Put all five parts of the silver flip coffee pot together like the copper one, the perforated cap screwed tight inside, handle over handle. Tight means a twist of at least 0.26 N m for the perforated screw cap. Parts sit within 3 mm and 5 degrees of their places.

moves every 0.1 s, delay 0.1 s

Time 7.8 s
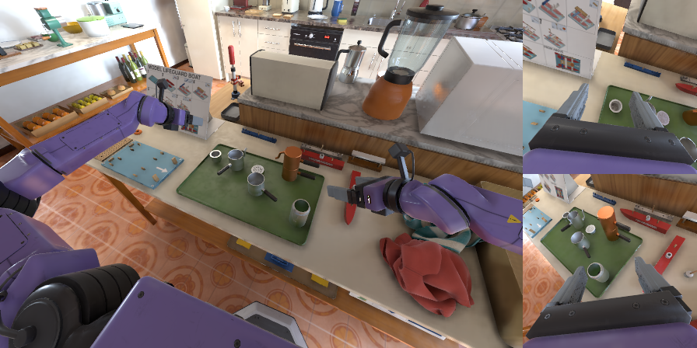C549 R557603329468565569592505538086e626542229 L438606408523564573595500469074e384571295

R500511502 L527563506495500502500
L525562505495500502500
L522558505495500501500
L517551504496500501500
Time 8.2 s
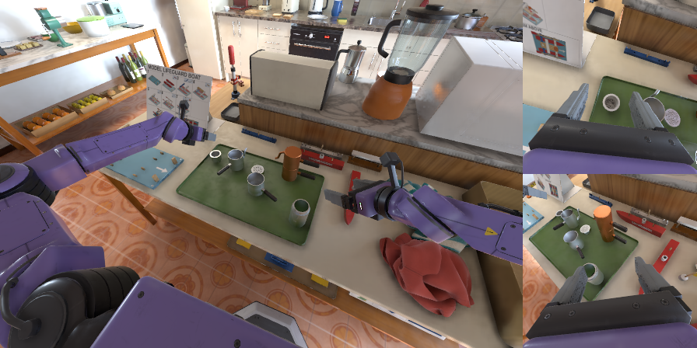C549 R557605330471564571593500538086e625542231 L446623410522568570595500469074e388571301

L512542503
L507529501
hold
hold
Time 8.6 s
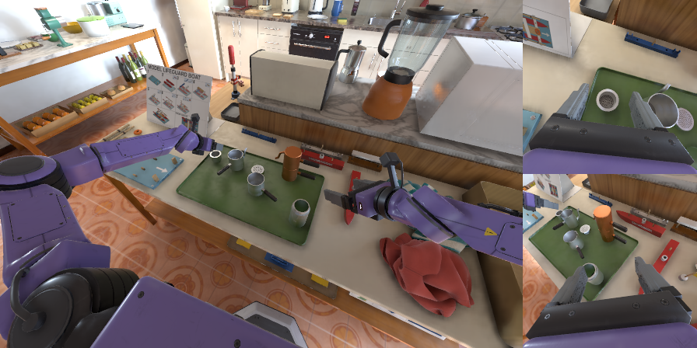C549 R557605330471564571593500538086e625542231 L449636410521571567595500469074e393571307

hold
hold
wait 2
L501507503
L502514505
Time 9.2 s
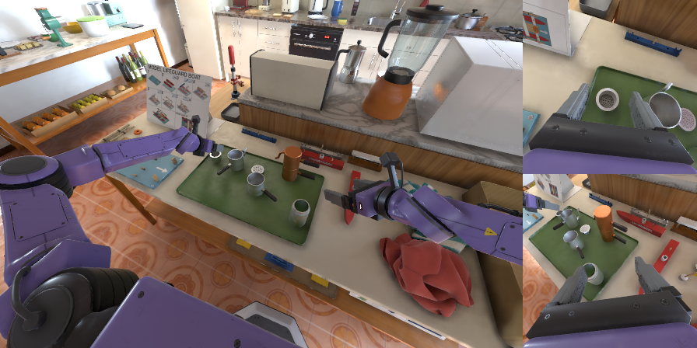C549 R557605330471564571593500538086e625542231 L449637410522571568595500469074e393572307

L503521507499500500500
L503524506
L502522505
L501518502
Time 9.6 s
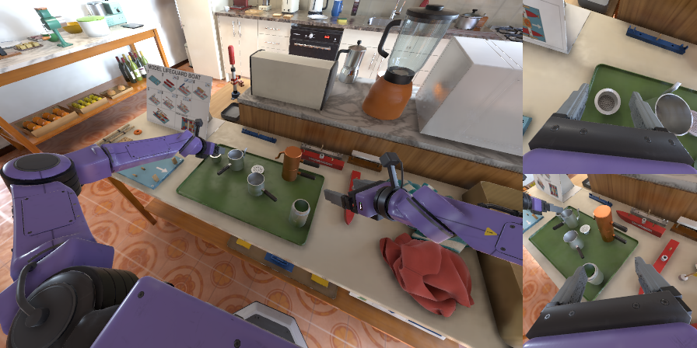C549 R557605330471564571593500538086e625542231 L450643412522571567595500469074e396572310

L501512501
hold
hold
hold
